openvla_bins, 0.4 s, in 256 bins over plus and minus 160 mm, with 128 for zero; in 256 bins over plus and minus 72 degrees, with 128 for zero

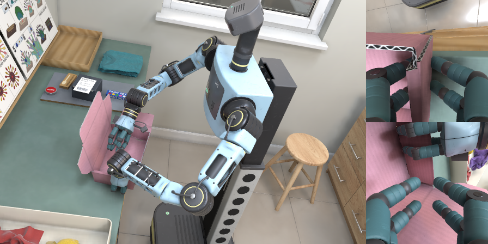R -267 104 1404, -38 91 -15, -10 -20 -97, 16, tips 19 -16 131, 19 16 131, -19 16 131, -19 -16 131. L -243 244 1414, -12 49 86, -19 84 -51, 7, tips 19 10 126, 19 -13 128, -19 -13 128, -19 10 127. Base. Camera 1960, 18 -75 -64

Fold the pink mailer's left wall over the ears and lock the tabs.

107 163 96 119 129 134 35 128 128 128 128 128 128 128 128 128 128 128 128 128 128 128 128 128 128 0 128 128 128 128 128 128 128 128 128 128 128 128 128 128 128
